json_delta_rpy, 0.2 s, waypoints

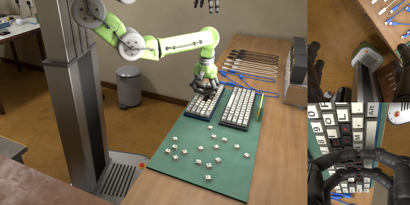R 456 49 843, 3 13 -99, -97 23 0, 1, tips 18 -9 131, 18 9 130, -18 8 130, -18 -9 130. L 424 476 1116, 0 0 -100, 56 -83 0, 126, tips 18 74 147, 18 -74 147, -18 -74 147, -18 74 147. Base. Camera 429 -938 1378, -17 84 -52, 98 20 0

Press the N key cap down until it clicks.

{"right": {"position": {"x": -0.3, "y": 0.0, "z": -0.9}, "grip": 0.02, "thumb": {"thumb_x": 0.0, "thumb_y": -0.3, "thumb_z": 0.3}, "index": {"index_x": 0.0, "index_y": 0.8, "index_z": 0.5}, "middle": {"middle_x": 0.0, "middle_y": 0.9, "middle_z": 0.4}, "ring": {"ring_x": 0.0, "ring_y": -0.9, "ring_z": 0.4}}, "left": {"position": {"x": -0.1, "y": 0.0, "z": 0.0}}, "base": {"forward": -0.2, "left": 0.0, "turn_left": 0.0}}
